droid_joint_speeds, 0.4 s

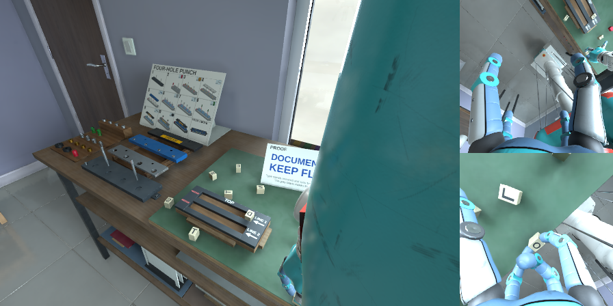R joints -9 59 -62 127 17 -69 -18, 101 -304 44, 0 0 -100, 9 100 0, 73, tips 0 -104 101, 16 0 125, 0 -17 79, -16 0 124. L joints 103 16 -68 89 -78 95 4, 348 -67 477, 0 0 -100, 0 -100 0, 126, tips 0 73 123, 73 0 123, 0 -73 123, -73 0 123. Torso joints 650. Base. Head -60 32. Camera 120 -78 466, 42 -73 -53, -87 -50 0

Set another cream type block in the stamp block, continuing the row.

[0.00, 0.12, 0.58, 0.00, 0.56, -0.09, 0.70, 0.42, 0.000, 0.000, 0.000, 0.000, 0.000, 0.000, 0.000, 0.000, 0.000, 0.000, 0.000, 0.000, 0.00, 0.00, 0.00, 0.00, 0.00, 0.00, 0.00, 0.00, 0.000, 0.000, 0.000, 0.000, 0.000, 0.000, 0.000, 0.000, 0.000, 0.000, 0.000, 0.000, 0.000, 0.000, 0.000, 0.000, 0.00, 0.00]
